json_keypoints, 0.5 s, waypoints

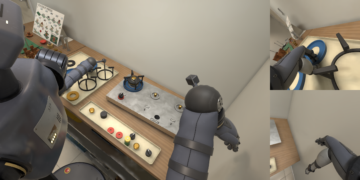R 607 -60 432, 0 0 -100, 100 0 0, 96, tips 15 -12 123, 21 106 124, 4 106 125, -13 107 122, -28 104 102. L 94 780 21, -6 16 -98, 36 -92 -17, 13, tips 15 -34 124, 24 -61 125, 6 -62 126, -10 -40 66, -21 -39 59. Base. Camera 323 -285 871, 10 70 -71, 99 -6 9
{"right": {"points": [607.4, -59.6, 552.0, 549.3, -59.5, 432.1, 665.3, -59.6, 431.9], "thumb": [15.0, -12.0, 123.1], "index": [21.1, 105.6, 124.2], "middle": [4.0, 106.3, 125.3], "ring": [-12.5, 106.7, 121.6], "little": [-28.1, 104.4, 102.2]}, "left": {"points": [101.7, 760.3, 139.3, 100.1, 764.5, 18.3, 88.3, 794.7, 23.9], "thumb": [14.9, -33.6, 124.0], "index": [23.9, -61.3, 125.1], "middle": [6.2, -61.7, 125.6], "ring": [-10.0, -39.8, 66.3], "little": [-21.3, -39.2, 59.3]}, "base": [0.0, 0.0, 0.000]}

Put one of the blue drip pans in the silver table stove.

{"right": {"points": [608.1, -58.4, 552.7, 550.0, -58.4, 432.7, 666.0, -58.5, 432.6]}, "left": {"points": [101.0, 759.1, 136.6, 97.6, 769.4, 16.6, 89.6, 789.7, 20.6], "thumb": [14.9, -39.1, 123.9], "index": [23.9, -53.1, 125.3], "middle": [6.2, -59.3, 125.1], "ring": [-9.5, -40.3, 65.9], "little": [-21.2, -39.3, 58.7]}}
